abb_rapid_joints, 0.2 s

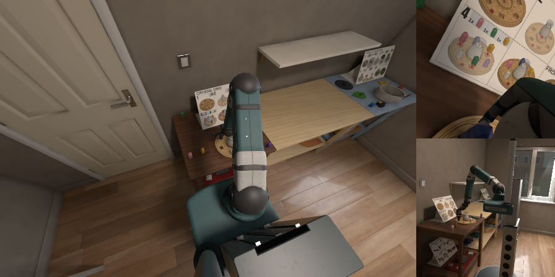R joints 18 54 117 -28 4, 542 -137 820, 1 4 -100, 93 -36 -1, 11, tips 15 28 125, 16 64 125, 6 44 66. Torso joints 721. Base. Head -19 56. Camera 8 150 1661, 53 -18 -83, -32 -95 0
MoveAbsJ [17.9,54.1,117.2,-28.0,4.2], vmax, fine, tool0;
g_MoveTo 10.8;
Set_thumb [15.0,28.3,124.7];
Set_index [15.7,64.1,125.4];
Set_middle [6.4,44.2,66.2];
Set_torso [721.3];
Set_base [0.0,0.0,0.0];
Set_head [-18.8,56.0];

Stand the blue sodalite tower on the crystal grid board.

MoveAbsJ [17.9,54.8,117.0,-28.5,4.1], vmax, fine, tool0;
g_MoveTo 0.0;
Set_thumb [15.3,34.4,123.2];
Set_index [16.4,58.5,124.1];
Set_middle [6.4,44.5,66.3];
